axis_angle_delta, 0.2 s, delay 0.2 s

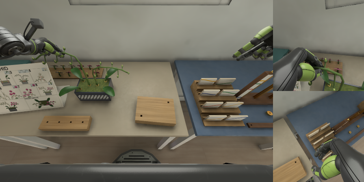R 431 -365 435, -2 55 -83, 44 -74 -50, 25, tips 15 27 124, 23 67 125, 6 67 125, -10 40 66, -21 39 60. L 558 375 341, 31 -32 -90, -84 -54 -9, 0, tips 15 -44 125, 24 -52 125, 6 -52 125, -10 -42 57, -22 -41 52. Base. Head 0 54. Camera 95 0 683, 58 0 -81, 0 -100 0

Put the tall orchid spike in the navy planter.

right position: 0.0 0.0 0.0; gripper: 2.5; thumb: 0.0 0.0 -0.1; index: 0.0 0.0 0.0; middle: 0.0 -0.1 0.0; ring: 0.0 0.0 0.0; little: 0.0 0.0 -0.1
left position: 0.0 0.9 -0.4; rotation: -0.89 -0.15 -0.44 2.6; thumb: 0.0 -0.5 -0.1; index: -0.1 0.3 -0.1; middle: 0.0 0.2 -0.1; ring: 0.0 0.0 0.1; little: 0.0 0.0 0.1
base: 0.0 0.0 0.0
